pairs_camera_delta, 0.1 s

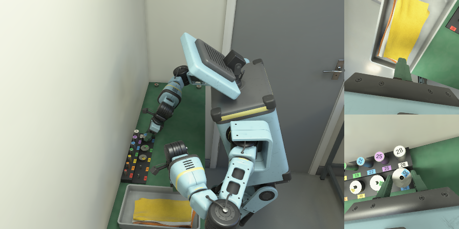R -137 117 1680, -49 67 56, 9 -60 80, 49. L 13 302 1251, 0 80 60, -8 -60 79, 0. Base. Camera 1148, 0 -80 -60

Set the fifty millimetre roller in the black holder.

R: position x=+0 y=+2 z=+1 rotation rx=+0.2 ry=+0.1 rz=+0.2 grip=-10 | L: position x=+0 y=+0 z=+0 | base forward=+0 left=+0 turn_left=+0.0
